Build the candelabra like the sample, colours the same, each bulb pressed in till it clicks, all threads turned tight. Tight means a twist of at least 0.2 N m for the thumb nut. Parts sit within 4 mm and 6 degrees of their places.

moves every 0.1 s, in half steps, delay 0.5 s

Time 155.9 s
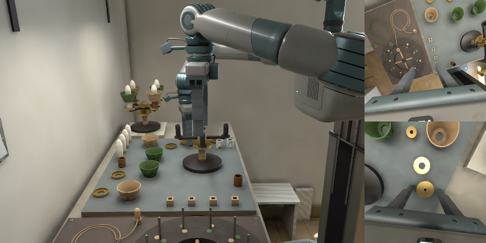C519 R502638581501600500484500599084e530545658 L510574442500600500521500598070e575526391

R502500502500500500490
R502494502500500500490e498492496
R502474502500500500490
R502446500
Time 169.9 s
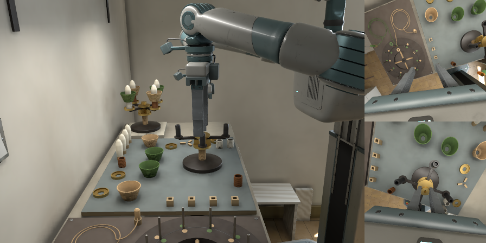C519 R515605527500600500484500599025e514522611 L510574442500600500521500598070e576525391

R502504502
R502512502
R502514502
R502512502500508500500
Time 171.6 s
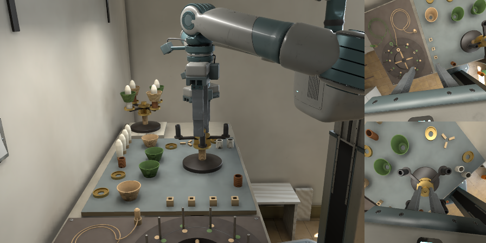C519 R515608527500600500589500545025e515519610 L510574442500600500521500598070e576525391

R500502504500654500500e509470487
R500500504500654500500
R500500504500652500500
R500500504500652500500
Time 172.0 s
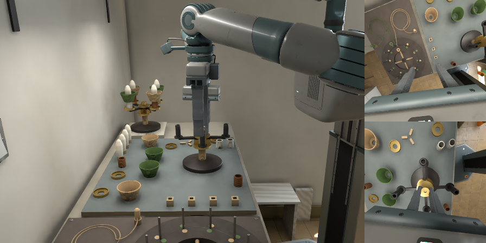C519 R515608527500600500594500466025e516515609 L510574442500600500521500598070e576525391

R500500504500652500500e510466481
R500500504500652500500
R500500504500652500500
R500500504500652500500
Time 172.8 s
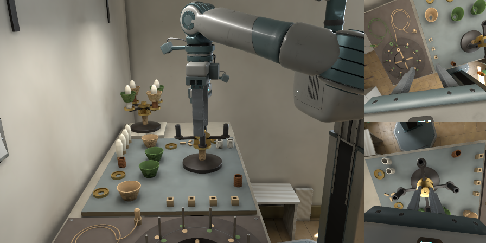C519 R516608527500600500459500409025e519505605 L510574442500600500521500598070e576525391

hold
hold
hold
R500500504502500500514
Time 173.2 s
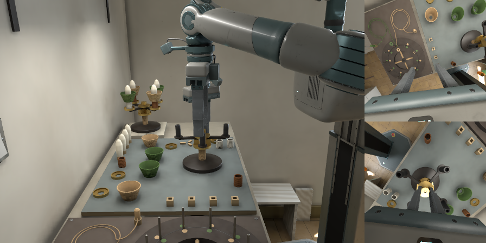C519 R515608527500600500410500457025e521499602 L510574442500600500521500598070e576525391

hold
hold
hold
R502498502500492500500
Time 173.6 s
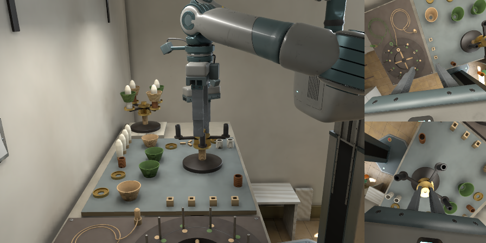C519 R515608527500600500407500464025e522498601 L510574442500600500521500598070e576525391

R502498502498454500500
R502498502498410500500
R502500502498374500500
R502500504500356500500
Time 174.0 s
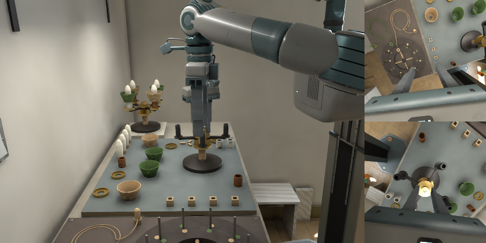C519 R515608528500600501407500464039e522498601 L509574442500600500521500598070e576525391

R502498502500350500500e483542516
R502498502500348500500
R502498502500348500500
R502498504500348500500
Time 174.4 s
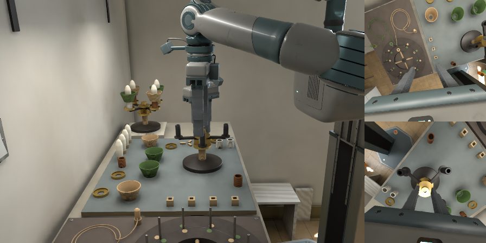C519 R515608527500600500420500440039e521499602 L510574442500600500521500598070e576525391

R502500502498348500500e489536513
R500500502498346500500
R502500502500346500500
R502498502500346500500
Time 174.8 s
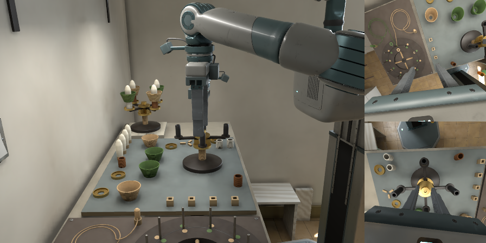C519 R515608527500600500488500401039e519506605 L510574442500600500521500598070e576525391

R502498502500348500500e491530509
R502498502500348500500
R500498504500348500500
R502498504500348500500e493530509
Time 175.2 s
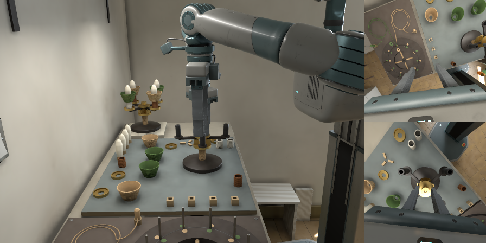C519 R515608527500600500573500431039e516513608 L510574442500600500521500598070e576525391

R502500504500348500500
R502498502500346500500e494524505
R502500502500346500500
R502498502500346500500
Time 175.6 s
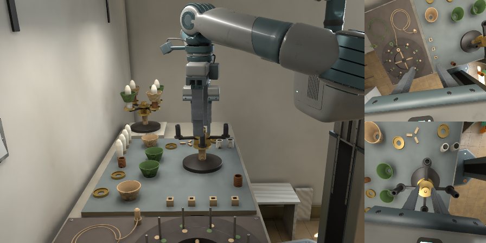C519 R515608527500600500600500507039e515517609 L510574442500600500521500598070e576525391

R502498502500348500500e496522500
R502498502500348500500
R500498502500348500500
R502498502500346500500e496520500
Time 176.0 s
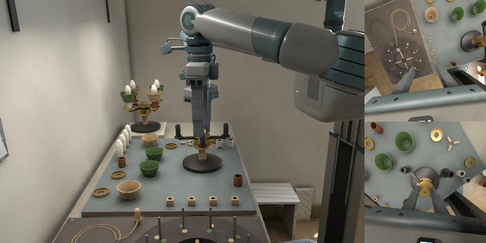C519 R515608527500600500570500571039e514520610 L510574442500600500521500598070e576525391

R502500502500346500500
R502498502500346500500
R502498504500348500500
R502498504500356500500e498516498
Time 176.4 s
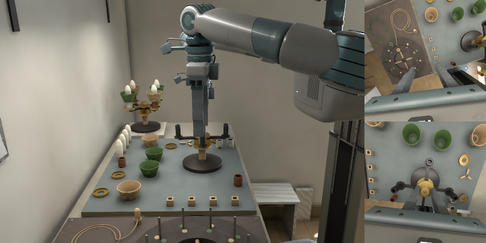C519 R515608527500600500495500600039e514523611 L510574442500600500521500598070e576525391

R502500504500394500500
R502500502500436500500
R502498502
R502498502500490500461
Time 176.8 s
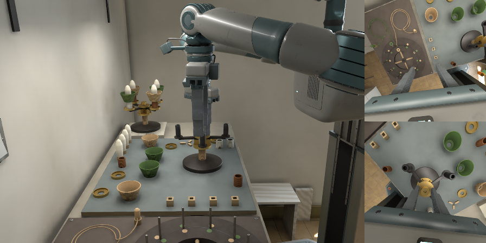C519 R515608527500600500417500556039e513527611 L510574442500600500521500598070e576525391

hold
hold
hold
hold
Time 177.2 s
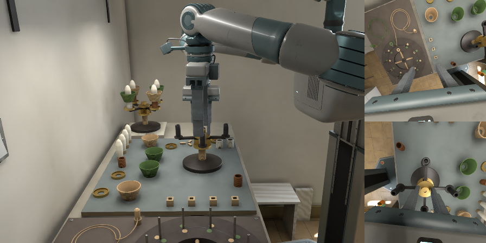C519 R515608527500600500401500513039e513528612 L510574442500600500521500598070e576526391

hold
R500498502500546500500
R500498502500592500500
R500498502500630502500e501486494
R500498502500646502500
R500498502500652500500
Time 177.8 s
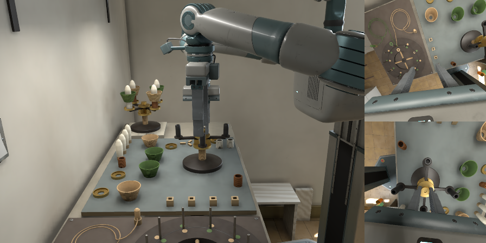C519 R515608527500600500401500511025e513528612 L510574442500600500521500598070e576526391

R500498502500654500500e502484498
R500498502500654500500
R500498502500654500500
R500498502500654500500e504480496
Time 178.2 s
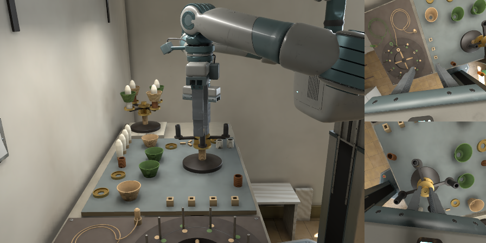C519 R516608527500600500422500563025e513527611 L510574442500600500521500598070e576525391

R500498504500654500500
R500498504500654500500
R500498504500654500500e505476491
R500498504500654500500
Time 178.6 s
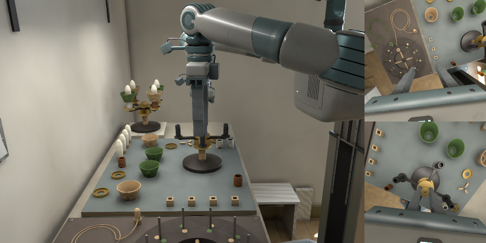C519 R516608527500600500493500600025e514524611 L510574442500600500521500598070e576525391

R500498504500656500500
R500498504500656500500e505476490
R500498504500656500500
R500498504500654500500
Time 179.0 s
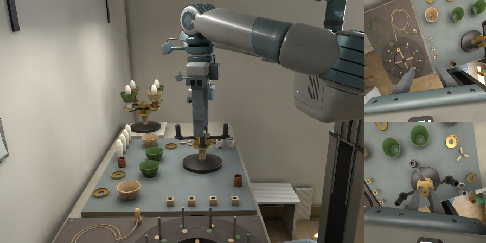C519 R516608527500600500561500580025e514522611 L510574442500600500521500598070e576525391

R500498504500654500500e507472487
R500498504500654500500
R500498504500654500500
R500496504500654500500
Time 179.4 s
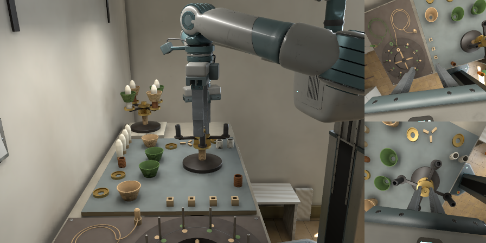C519 R515609527500600500600500498025e515517609 L510574442500600500521500598070e576525391

R502496504500654500500e509468487
R502496504500654500500
R502496504500654500500
R502496504500654500500e513464483
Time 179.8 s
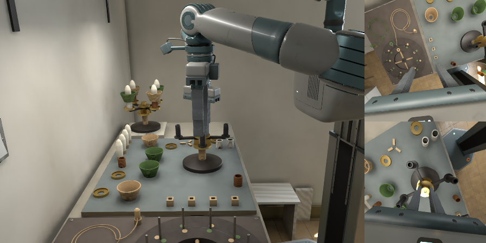C519 R515609527500600500574500433025e516513608 L510574442500600500521500598070e576525391

R502496504500652500500
R502496504500652500500
R502496502500646500500
R502496502500608500500
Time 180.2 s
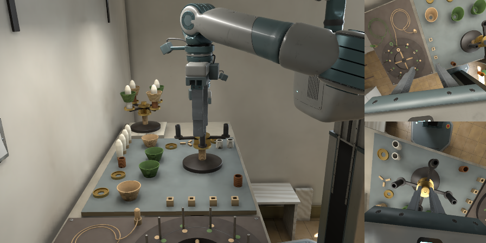C519 R515609527500600500500500400025e518508606 L510574442500600500521500598070e576525391

hold
hold
hold
hold
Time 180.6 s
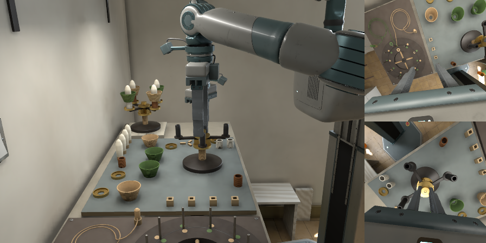C519 R515609527500600500427500432025e520503603 L510574442500600500521500598070e576525391

hold
R500496502500502500514
hold
hold
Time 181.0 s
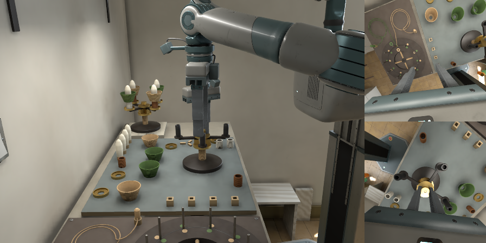C519 R515609527500600500407500463025e521499602 L510574442500600500521500598070e576525391

hold
R502500504500492500500
R502500504500454500500e494512505
R502498504498408500500
R502498502498374500500
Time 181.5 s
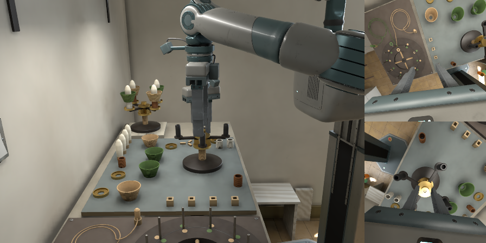C519 R515608527500600500407500464039e521499601 L510574442500600500521500598070e576525391

R502498502498356500500
R502500504500350500500
R502498502500348502500e487538513
R502498502500348500500
